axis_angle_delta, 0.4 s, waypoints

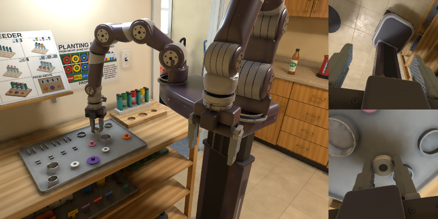R 317 -486 930, 1 -1 -100, 77 -64 1, 34. L 280 255 1214, -1 0 -100, 29 -96 0, 94. Base. Camera 651 559 1538, -54 -73 -42, -81 58 3

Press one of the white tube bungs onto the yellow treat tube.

right position: -9.1 -4.1 12.5; rotation: 0.02 0.01 -1.00 15.0; gripper: 0.0
left position: -0.1 0.0 0.0; rotation: -0.19 -0.98 -0.10 0.1
base: 0.0 0.0 0.0
